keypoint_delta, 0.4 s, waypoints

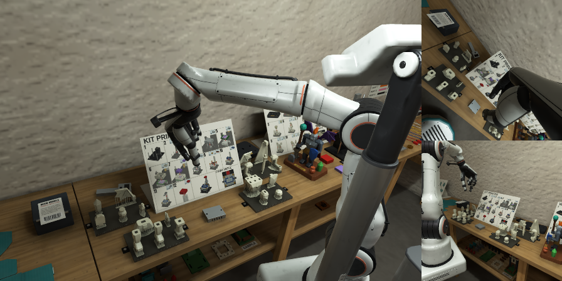R -31 532 794, 37 93 -5, -52 25 82, 19, tips 21 38 177, 22 94 178, 9 62 106, -14 57 94, -31 56 84. Base. Camera 853, 3 51 86, 100 -6 0

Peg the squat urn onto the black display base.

R353490497492508523492499525t500500500i500501500m500500500r500500500l500500500 B500500500
